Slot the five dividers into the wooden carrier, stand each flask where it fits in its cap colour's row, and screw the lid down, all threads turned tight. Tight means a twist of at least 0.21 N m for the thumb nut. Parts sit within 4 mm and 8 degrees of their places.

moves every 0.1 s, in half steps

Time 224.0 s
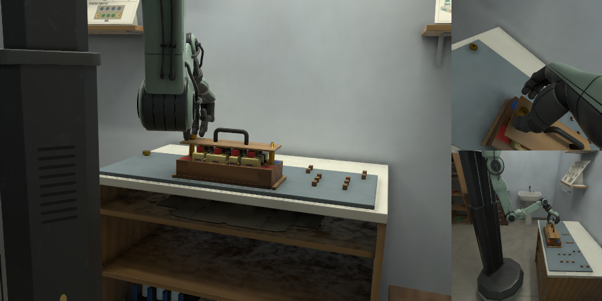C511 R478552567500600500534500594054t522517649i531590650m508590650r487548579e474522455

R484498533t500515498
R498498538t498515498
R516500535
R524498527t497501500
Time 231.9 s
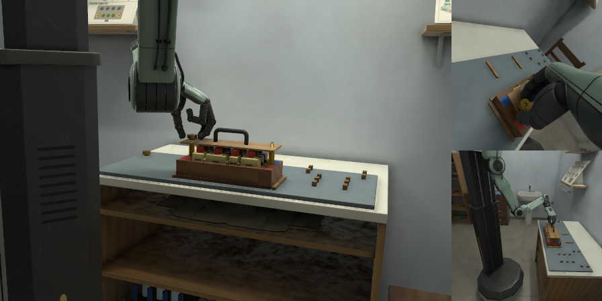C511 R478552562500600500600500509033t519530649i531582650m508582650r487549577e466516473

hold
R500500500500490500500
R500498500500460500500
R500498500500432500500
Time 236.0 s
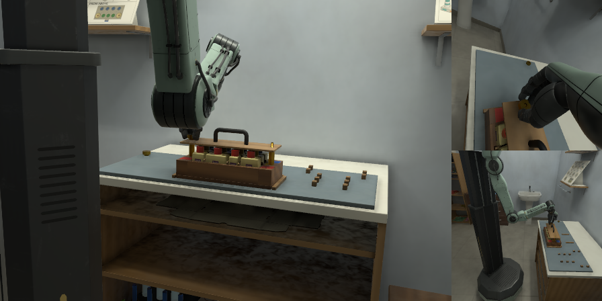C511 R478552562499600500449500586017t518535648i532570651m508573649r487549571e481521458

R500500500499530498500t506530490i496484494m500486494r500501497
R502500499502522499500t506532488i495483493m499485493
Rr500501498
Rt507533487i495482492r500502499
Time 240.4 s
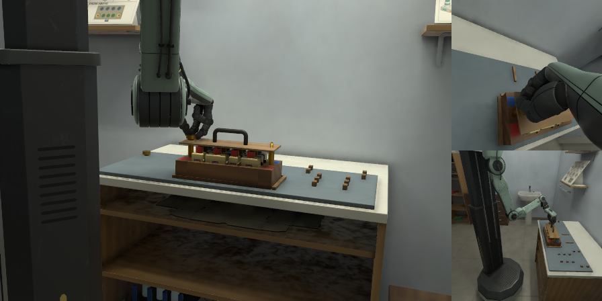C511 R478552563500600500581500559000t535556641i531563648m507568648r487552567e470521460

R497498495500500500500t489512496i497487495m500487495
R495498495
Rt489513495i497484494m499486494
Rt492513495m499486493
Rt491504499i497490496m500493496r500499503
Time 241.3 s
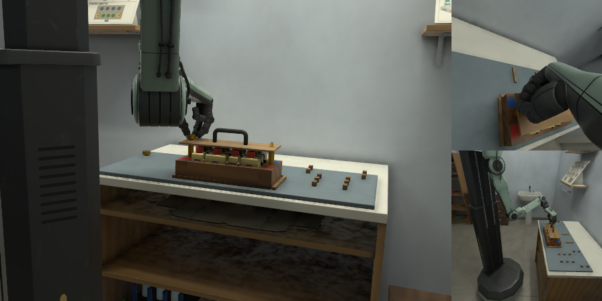C511 R477551563500600501581500559016t531543647i531578650m508579649r487548576e470521460

R504504493t486480502m500504500r500500504
R503500497500500500500t491493500m500501500
Rt497501500m500499500r500500501
Rt501505500
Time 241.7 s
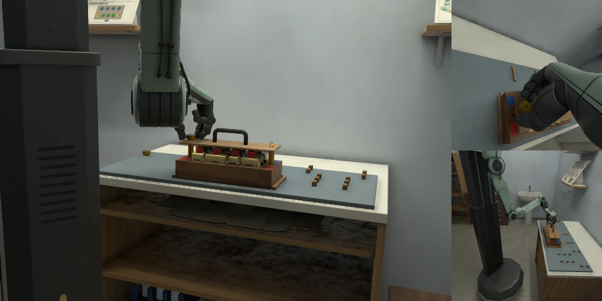C511 R478552562500600500581500558037t517526649i531582650m508583650r487548580e470521459

hold
hold
R502500499500494500500
R502498499500468500500
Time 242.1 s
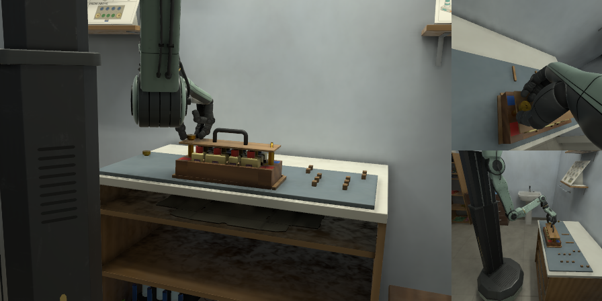C511 R478552562500600500580500560033t519530649i531582650m508582650r487548580e470521459

R500498500500440500500
R500496500500430500500
R502496499500432500500
R502498499502434501500t500502499
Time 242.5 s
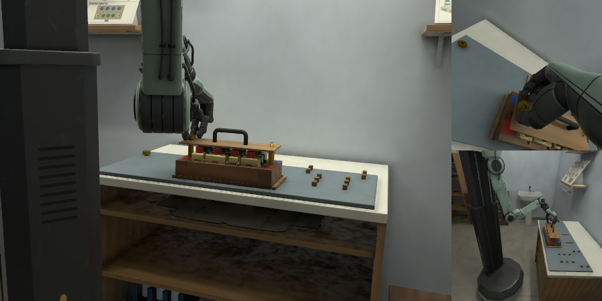C511 R478552562501600499543501590033t520529649i531582650m508582650r487548580e474523452

R500500500502434501500
R502500499502434501500
R502498501501434502500
R502498501500434500500t499502500
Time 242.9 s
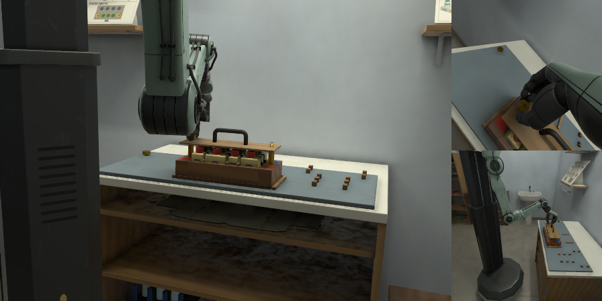C511 R478552562500600500493500600033t520530648i531582650m508582650r487548580e477523451

R501500502500434500500
R501500502501432502500
R501500502501428502500t499502500
R501498502501422502500
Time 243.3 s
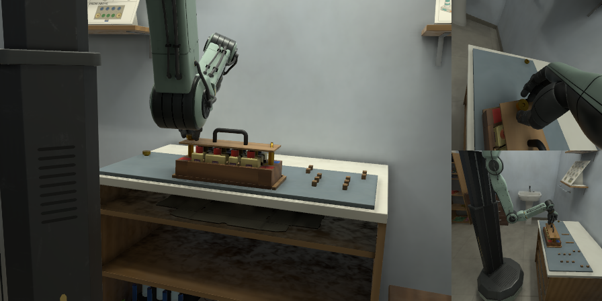C511 R478552562501600500444500583032t520531649i531582650m508582650r487548580e481521459

R501498502501424502500
R502498501500454500500
R500498500498484501500t500499500
hold
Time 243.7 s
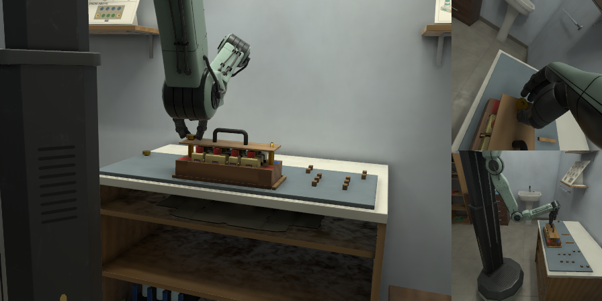C511 R478552562500600500418500557031t519532649i531582650m508582650r487548580e484518468

hold
R499500496t501502500i500497500m500498500
R497502495t501505500i500494500m500495500
R497502495m500495500
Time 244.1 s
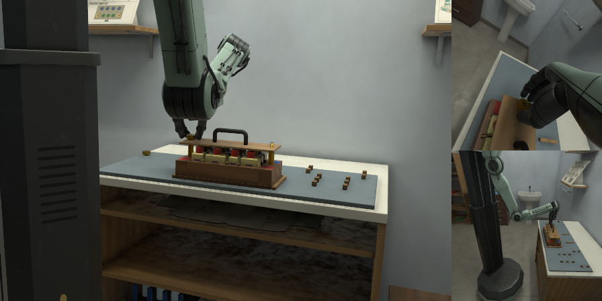C511 R478552561500600500418500557028t519533649i531579650m508580650r487548580e484518468

Rt500499500i500494500m500495500
Rt500499500i500494500m500495500
R498502501i500494500m500495500
Ri500499500m500494500
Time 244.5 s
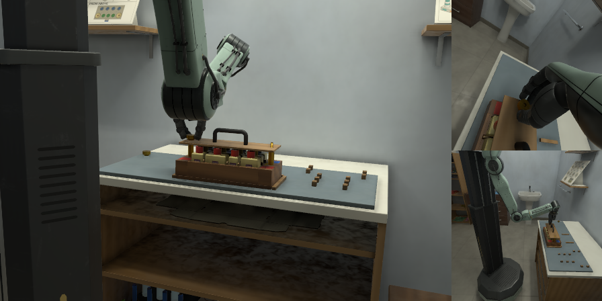C511 R477552561500600500418500557022t519532649i531573651m508574650r487548580e484518468

R500500500500502500500t501507499i499496499m500497499
R502500499500514500500t502521494i498490496m499493496r500500497
R502500499500524500500t504531489i498484494m499488493r500500496
R502500499502528499500t503525492i498487495m499489495
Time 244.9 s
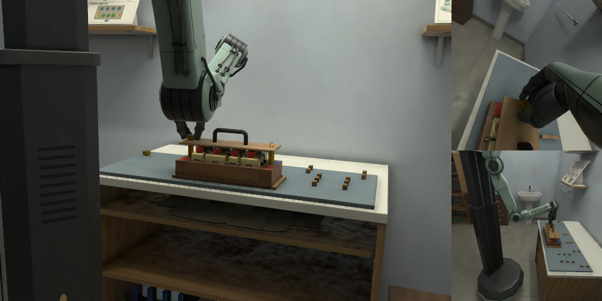C511 R477552561500600500424500565018t517535648i531572650m508572650r487548577e483519465

R500500500502530499500t505525492i497487495r500500496
R500498500500530500500t506527491i496485495m499487495
R500498500500530500500t509531489i496484494m499486493r500500497
R501498502500530500500t510532488i497483493m499485492r500501497
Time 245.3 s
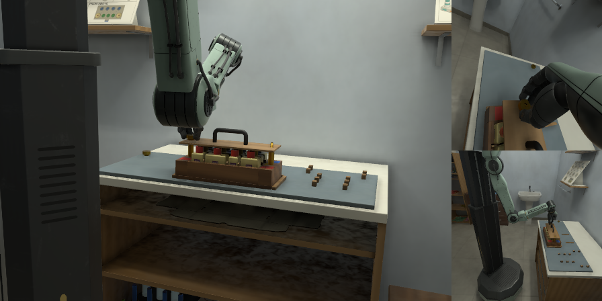C511 R477552561500600500441500580017t514535648i531571650m507572650r487548574e481521459

R501500502500532500500t511533488r500501497
R501498502502530499500t512533488m500485493r500501497
R500498500501528498500r500501497
R502498499499518498500
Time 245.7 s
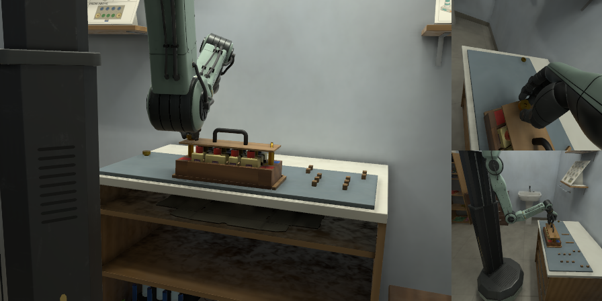C511 R477552561500600500460500592016t513536648i532570649m507572649r487550570e479522455

R502498499500506500500
Rt514532488r500502499
hold
R500498500500504500500
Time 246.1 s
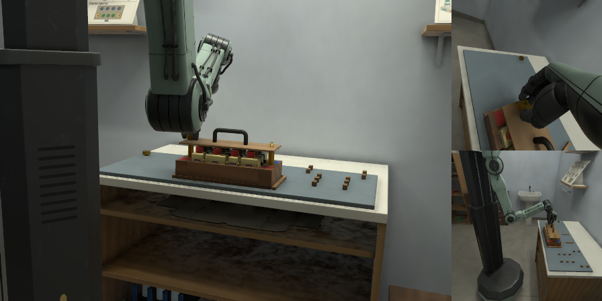C511 R477552561500600500462500593016t514536648i532570649m508573649r487552568e479523454

R500500500500514500500t515533488
R500498500500524500500
R500498500500530500500
R500500500500530500500t516532487i495484493
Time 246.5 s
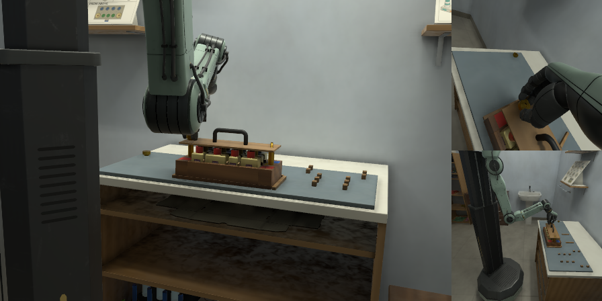C511 R477552561500600500477500597015t514536648i533570649m507572649r487552568e478523452

R498498501500518500500
Rt517532487i495483493
hold
hold
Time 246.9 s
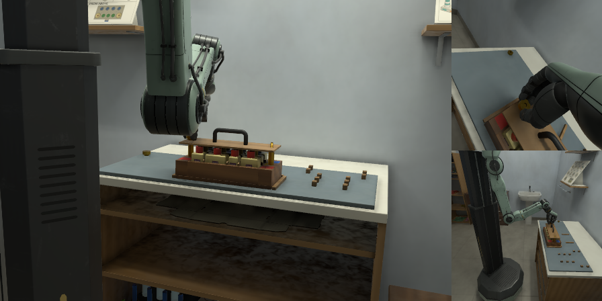C511 R477552561500600500484500599016t514536648i532570649m507572649r487552568e477523451

Rt510517496i498491497m500492497
Rt499500500i500499500m500499500
Rt500499500i500501500m500501500
hold
Rt502500500i499501500m500501500
Ri500501500m500501500
Rt502496500i500506500m500505500r500500501
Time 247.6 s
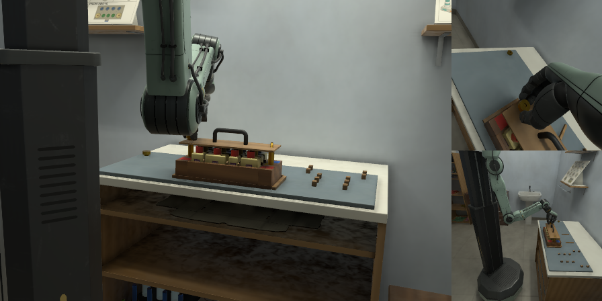C511 R477552561500600500484500599021t513533648i532572650m507574650r487552568e477523451

Rt505494500i500511499m500509499r500498505
Rt506494501i499510500m501508500r500497508
Rt504499500i499505500m501504500r500497508
Rt502502501i499500501r500499506
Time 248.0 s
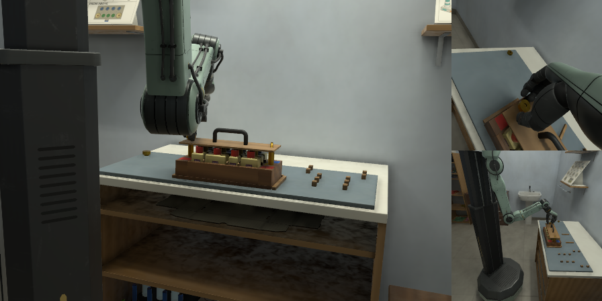C511 R477552561500600500484500599036t518527648i531583650m508583650r487549575e477523451

R502500499t501503500m500499500r500499504
R502500499500488500500
R500498500500468500500
R500498500500454500500
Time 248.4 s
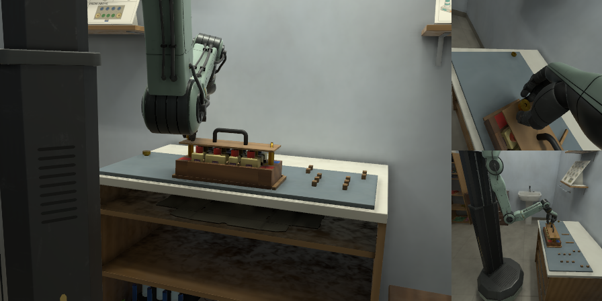C511 R477552561500600500473500596032t519530649i531582650m508582650r487548579e478523452

R502498501500448500500
R502500499500448500500
R500500500500448500500
R500500500498448501500
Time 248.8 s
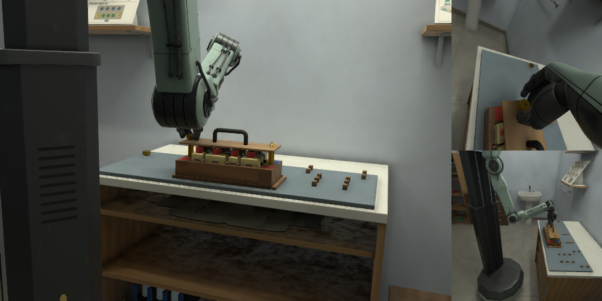C511 R477552561500600501437500578032t519530649i531581650m508582650r487548579e481521460

R502498501498450501500
R501498502500462500500
R501500502500482500500
R500500500
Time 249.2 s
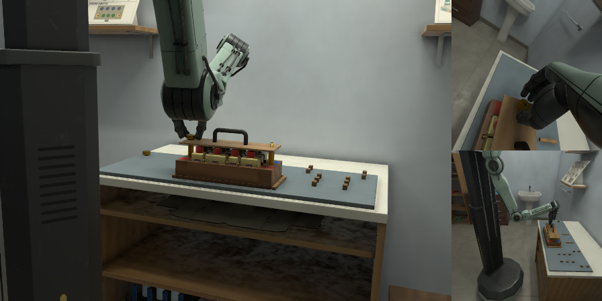C511 R478552561500600500418500557032t519530649i531581650m508582650r487548579e484518467

R499498498
hold
R500502500t500503500i500496500m500497500
Rt500504500i500494500m500496500
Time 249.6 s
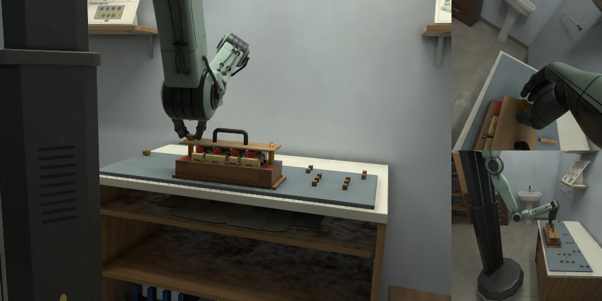C511 R477552561500600500418500558031t519531649i531581650m508581650r487548579e484518467

R500502500t500504500i500494500m500496500
Rt500504500i500494500m500495500
Rt500499500i500494500m500496500
Ri500496500m500495500
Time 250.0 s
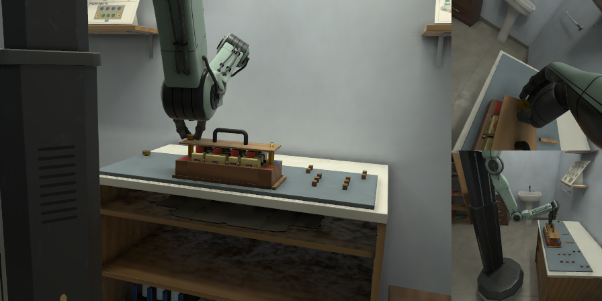C511 R478552561500600500418500558022t519533649i531574651m508575650r487548579e484518467

Ri500499499m500495500
Rm500495500
R502502499500506500500t501507499i499494499m500498499
R501500498500520500500t502519495i498488497m500494496r500501498
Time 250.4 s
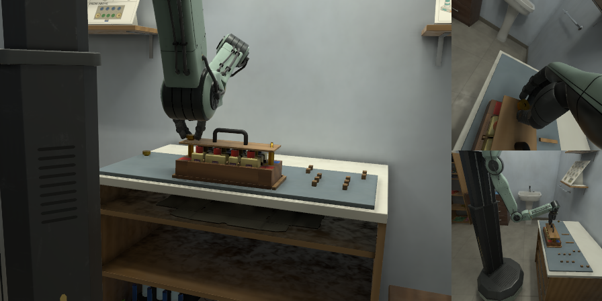C511 R477552561500600500419500559021t519532649i531573650m508572650r487548579e484518467

R501500498500528500500t503529491i497483495m499488494r500500496
R502500499500530500500t504534488i497481493m499485493
R502500499500530500500t506532488r500500497
R500500500500530500500t507532488i496481493m499484493r500500497
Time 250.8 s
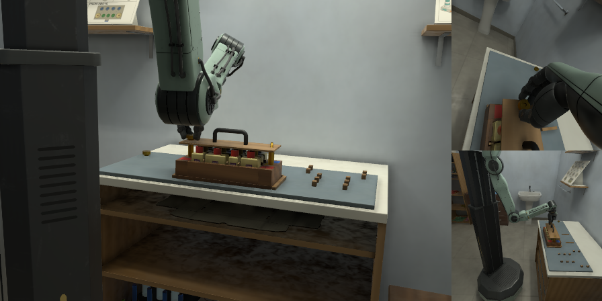C511 R478552561500600500434500575016t516536648i533571650m508572649r487548575e482520461

R500500500500530500500t508529490i495483494m499485494r500500497
R500500500502530499500t510530489i495483493m499485493r500501497
R501500502502530499500t512532488i495482492m499484492r500501497
R502500501500530500500t514532488m499483492r500501497
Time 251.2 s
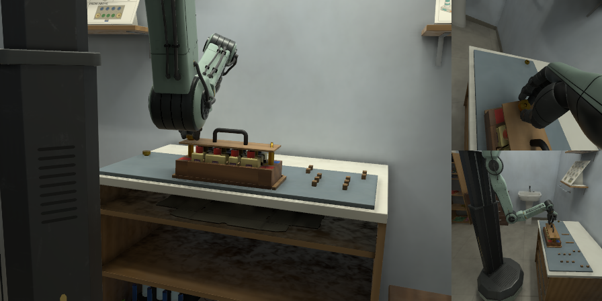C511 R477552561499600500453499588016t512536648i532570650m508572649r487549571e480522456

R502500501500524500500r500501497
hold
Rt516533488r500501498
hold
Rt517533488r500502499
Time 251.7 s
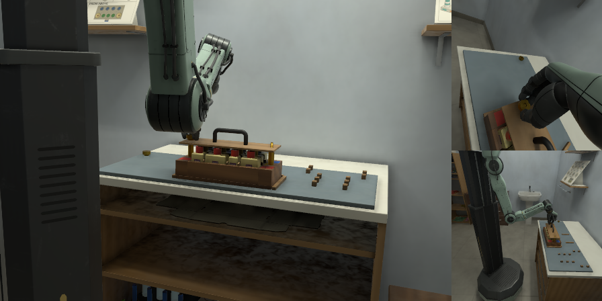C511 R477552561499600500462499593016t512536648i532570650m507572649r487551568e479523454

R502500499499508498500
R500500500499520498500t518533487
R500500500500528500500
R502500499500530500500
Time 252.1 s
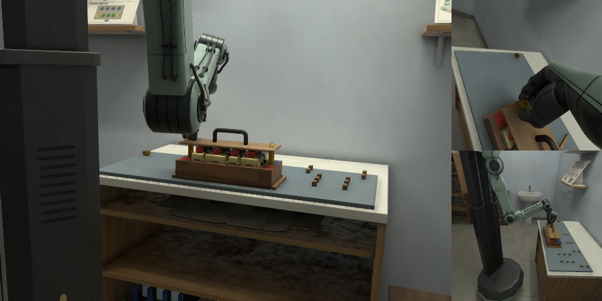C511 R477552561500600500474500597016t516536648i532570650m507572649r487552567e478523452

R500500500500524500500
R500500500500512500500
R498500501t516533487i495481492
hold
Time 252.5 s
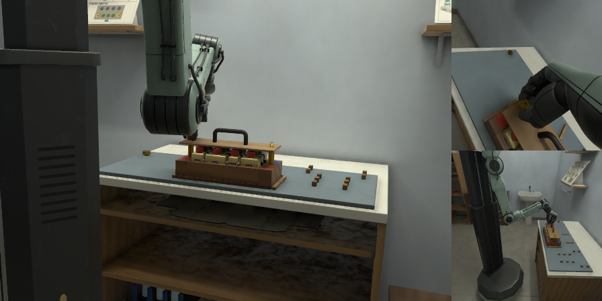C511 R477552561500600500484500599016t516536648i532570650m507572649r487552567e477523451

hold
Rt509517496i497490497m500492497
Rt499500500i500499500m500499500
Rt500499500i500501500m500501500
R500500500
Rt502500500i500501500m500501500
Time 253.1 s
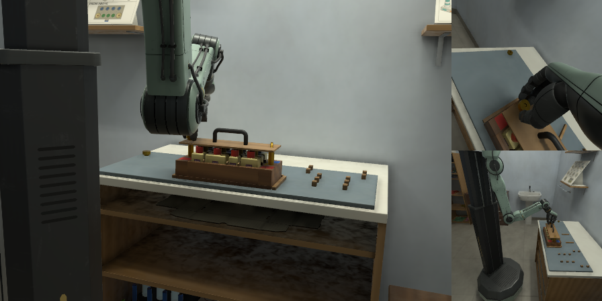C511 R477552561500600500484500599020t514533648i533572650m507573650r487552567e477523451

Ri500501500m500501500
Rt502496500i500505500m500505500r500500501
Rt503493500i500512499m500510500r500498505
Rt504492500i498514499m501511500r500499506
Rt503497500i498508500m501506500r500499506
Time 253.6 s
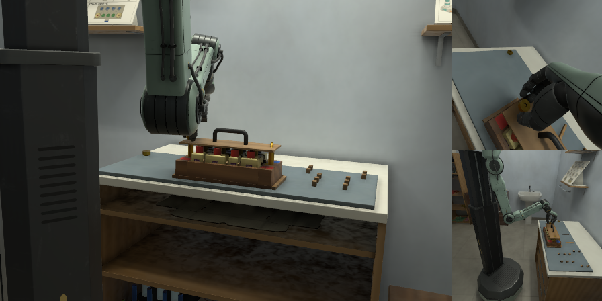C511 R477552561500600500484500599036t518527648i532582649m507582650r487551571e477523451

R502500499t502501500i499502500r500499506
Rr500498505
Rt500502500i500499500m500499500r500498505
hold
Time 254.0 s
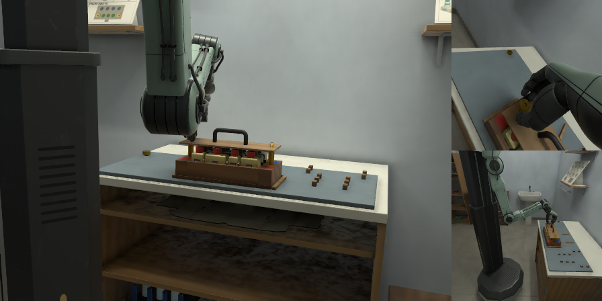C511 R478552561500600500484500599037t519528648i531584650m508584650r487549578e477523451

R499488502500502500500
R495466505
R483452523500508500500
R465452548500518500500
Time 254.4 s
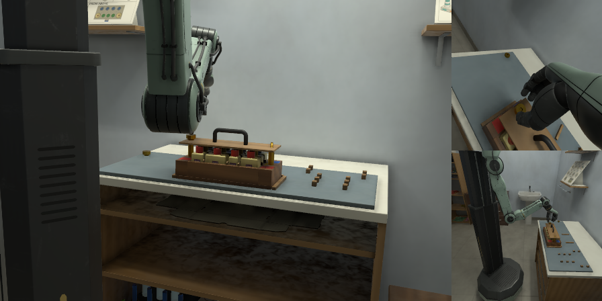C511 R476546563500600500488499599036t519528648i531584650m508584650r487548580e477522455

R451456571500524500500
R440458586500530500500
R436460594500534500500
R432462595500534500500
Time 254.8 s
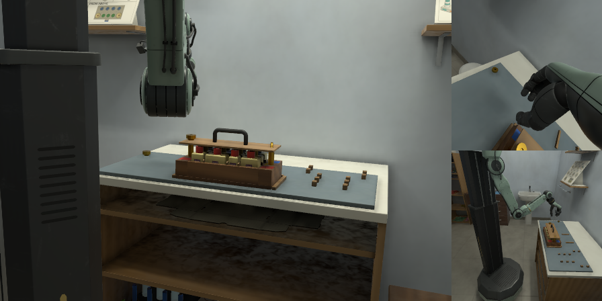C511 R463537581500600500510500599036t519528648i531584650m508584650r487548580e471516473

R432466595500534500500
R432470595502534499500
R437476589502530499500
R444482579502528499500
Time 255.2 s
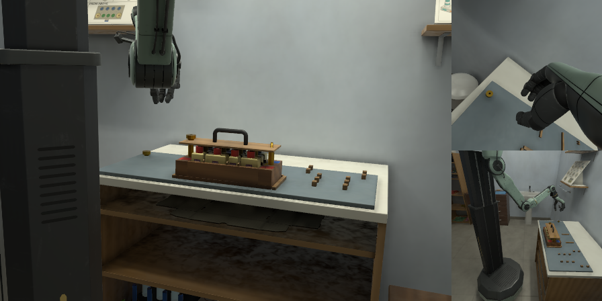C511 R448530602500600499535501594036t519528648i531584650m508584650r487548580e460503494

R451486571502526499500
R458490561502522499500
R463496555502520499500
R471504547502516499500
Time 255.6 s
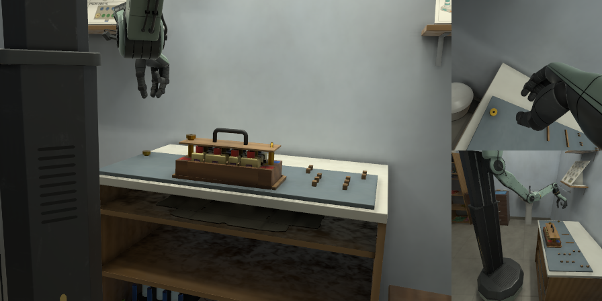C511 R439528616500600499552501586036t519528648i531584650m508584650r487548580e451487508

R480514532502510499500
R490522517502506501500
hold
R502504499
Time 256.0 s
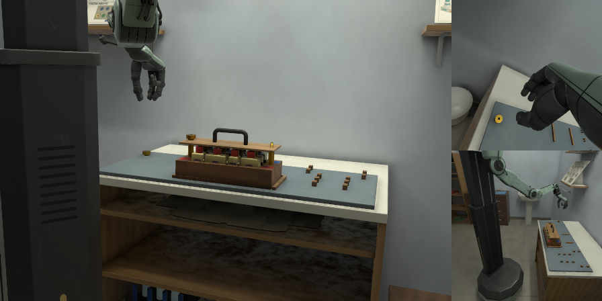C511 R435531621500600500556500583036t519528648i531584650m508584650r487548580e449481512

hold
hold
R500502500
hold
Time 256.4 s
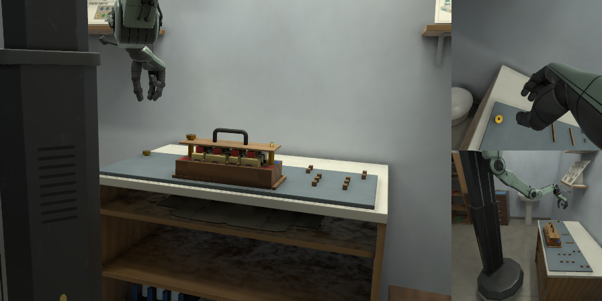C511 R435531621500600500556500583036t519528648i531584650m508584650r487548580e449481512

R500504500
R500514500e498514501
R500526500e498532501
R500538500e500542500
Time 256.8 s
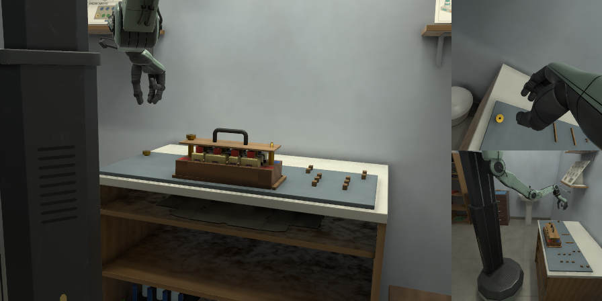C511 R435534621500600500556500583036t519528648i531584650m508584650r487548580e449484512

R500548500e499542498
R500550500e499540498
R500544500e500540500
R500540500e500542500
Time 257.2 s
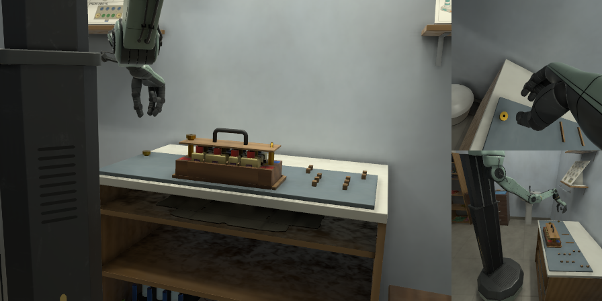C511 R435545621500600500556500583036t519528648i531584650m508584650r487548580e449494512

R501542498e499542498
R501538498e499538498
R500532500e498534501
R500534500e498536501
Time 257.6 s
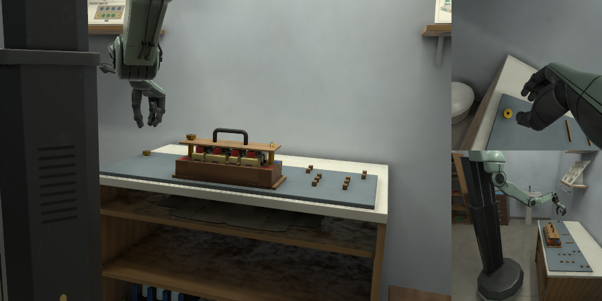C511 R435554621500600500556500583036t519528648i531584650m508584650r487548580e449502512

R500536500e498538501
R500538500e498540501
R500536500e498540501
R500538500e500540500
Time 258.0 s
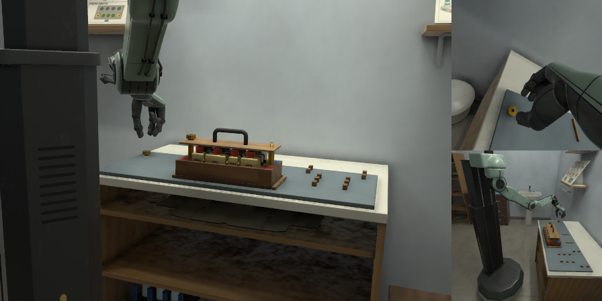C511 R435562621500600500556500583036t519528648i531584650m508584650r487548580e449511512

R500536500e500540500
R500528500e498540501
R500516500e498526501
hold
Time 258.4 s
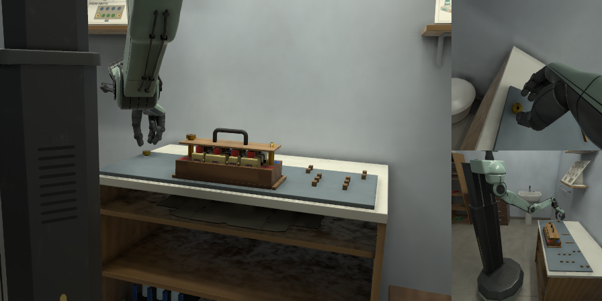C511 R435568621500600500556500583036t519528648i531584650m508584650r487548580e449519512

hold
hold
hold
R500512500
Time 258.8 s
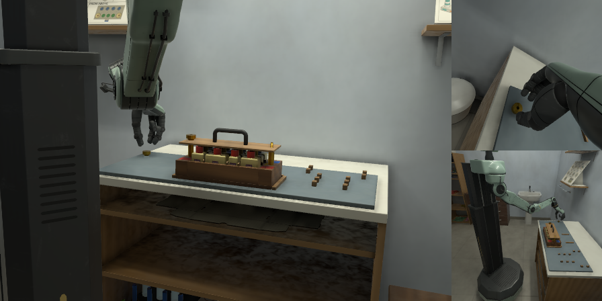C511 R435568621500600500556500583036t519528648i531584650m508584650r487548580e449519512

R500524500
R500532500
R501534502
R501528502
